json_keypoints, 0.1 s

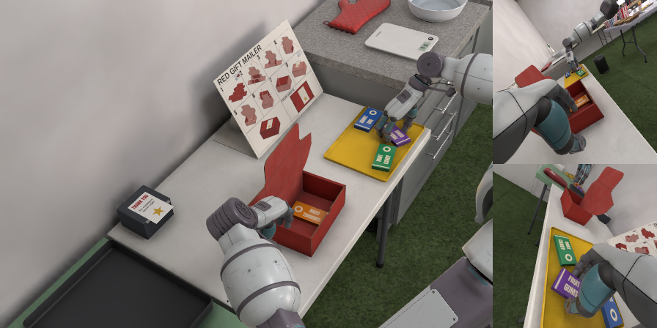R 554 -484 25, 8 -3 -100, 46 89 1, 51, tips 21 21 153, 30 93 154, 6 92 155. L 596 158 145, 1 -17 -98, -6 98 -17, 59, tips 21 -18 153, 30 -98 154, 6 -98 155. Base. Camera 22 942 1338, 46 -55 -69, -81 -58 -8
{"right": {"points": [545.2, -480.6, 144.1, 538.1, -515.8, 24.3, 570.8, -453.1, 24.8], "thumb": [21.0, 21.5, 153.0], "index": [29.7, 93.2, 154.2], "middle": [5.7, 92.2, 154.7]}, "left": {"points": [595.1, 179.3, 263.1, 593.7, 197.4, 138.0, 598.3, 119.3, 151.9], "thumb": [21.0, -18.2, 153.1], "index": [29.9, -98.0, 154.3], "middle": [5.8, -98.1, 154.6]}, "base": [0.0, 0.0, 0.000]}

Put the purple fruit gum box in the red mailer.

{"right": {"points": [544.5, -480.5, 152.1, 540.8, -509.4, 32.5, 566.2, -460.6, 32.6], "thumb": [21.7, 32.6, 151.2], "index": [29.7, 85.8, 153.4], "middle": [5.7, 86.1, 153.7]}, "left": {"points": [595.9, 178.6, 263.3, 594.5, 196.8, 138.2, 599.1, 118.6, 152.1], "thumb": [21.1, -18.6, 153.1], "index": [29.9, -98.2, 154.3], "middle": [5.8, -98.2, 154.5]}, "base": [-0.1, 0.0, 0.000]}
